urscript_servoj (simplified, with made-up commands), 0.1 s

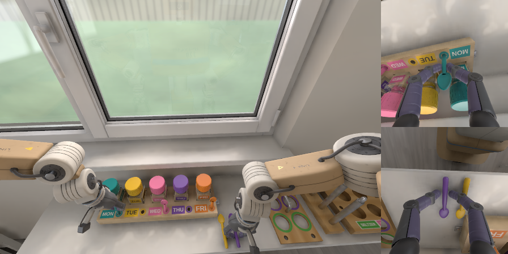R joints 81 13 -119 99 -61 -14 79, 312 -151 16, 0 0 -100, -10 99 0, 15, tips 0 -16 146, 0 16 146. L joints 90 45 -117 120 -61 -26 66, 354 287 85, 22 -1 -97, 8 100 1, 6, tips 0 10 145, 0 -12 146. Torso joints 531. Base. Camera 106 5 654, 79 4 -61, 5 -100 0
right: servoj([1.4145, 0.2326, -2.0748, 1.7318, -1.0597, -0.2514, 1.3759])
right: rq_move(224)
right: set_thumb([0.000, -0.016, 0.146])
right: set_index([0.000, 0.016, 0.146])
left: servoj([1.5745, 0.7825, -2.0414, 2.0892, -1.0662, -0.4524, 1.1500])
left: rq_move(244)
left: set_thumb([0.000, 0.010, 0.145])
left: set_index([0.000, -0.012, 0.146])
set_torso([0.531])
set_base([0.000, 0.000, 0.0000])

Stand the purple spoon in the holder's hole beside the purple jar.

right: servoj([1.4125, 0.2328, -2.0755, 1.7305, -1.0576, -0.2517, 1.3747])
right: rq_move(240)
right: set_thumb([0.000, -0.011, 0.146])
right: set_index([0.000, 0.012, 0.146])
left: servoj([1.5444, 0.7779, -2.0463, 2.0685, -1.0408, -0.4739, 1.1276])
left: rq_move(255)
left: set_thumb([0.000, -0.001, 0.140])
left: set_index([0.000, 0.006, 0.138])
